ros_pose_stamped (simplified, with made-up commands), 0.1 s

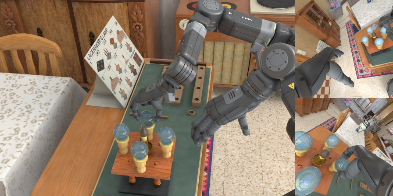R 552 -57 234, 5 -4 -100, 96 -26 6, 46, tips 15 15 125, 24 77 125, 6 76 125, -10 43 56, -22 42 51. L 380 246 432, 0 0 -100, -100 0 0, 96, tips 15 12 123, 21 -106 124, 4 -106 125, -13 -107 122, -28 -104 102. Base. Camera 545 818 994, 0 -79 -61, -100 4 -6
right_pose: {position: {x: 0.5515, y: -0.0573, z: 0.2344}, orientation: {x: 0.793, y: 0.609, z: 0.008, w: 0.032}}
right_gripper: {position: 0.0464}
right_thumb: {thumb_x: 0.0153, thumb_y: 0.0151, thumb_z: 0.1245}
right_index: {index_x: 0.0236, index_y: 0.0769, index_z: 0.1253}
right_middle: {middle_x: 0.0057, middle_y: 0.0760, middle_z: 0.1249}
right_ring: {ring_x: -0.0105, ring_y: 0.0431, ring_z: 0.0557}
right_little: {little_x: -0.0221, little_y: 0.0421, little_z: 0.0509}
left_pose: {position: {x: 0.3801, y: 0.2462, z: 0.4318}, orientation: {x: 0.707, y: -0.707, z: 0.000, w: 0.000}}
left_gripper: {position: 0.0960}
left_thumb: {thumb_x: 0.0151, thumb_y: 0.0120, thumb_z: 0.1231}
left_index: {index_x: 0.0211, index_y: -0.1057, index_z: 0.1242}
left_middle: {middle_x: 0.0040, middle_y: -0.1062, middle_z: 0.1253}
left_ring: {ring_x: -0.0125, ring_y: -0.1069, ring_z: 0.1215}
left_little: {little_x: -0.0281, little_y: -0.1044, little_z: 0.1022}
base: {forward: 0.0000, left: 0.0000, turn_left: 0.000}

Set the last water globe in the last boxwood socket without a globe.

right_pose: {position: {x: 0.5516, y: -0.0569, z: 0.2343}, orientation: {x: 0.793, y: 0.609, z: 0.008, w: 0.032}}
right_gripper: {position: 0.0450}
right_thumb: {thumb_x: 0.0153, thumb_y: 0.0145, thumb_z: 0.1241}
right_index: {index_x: 0.0236, index_y: 0.0770, index_z: 0.1253}
right_middle: {middle_x: 0.0057, middle_y: 0.0761, middle_z: 0.1250}
right_ring: {ring_x: -0.0107, ring_y: 0.0434, ring_z: 0.0555}
right_little: {little_x: -0.0217, little_y: 0.0421, little_z: 0.0508}
base: {forward: 0.0000, left: -0.0001, turn_left: 0.000}
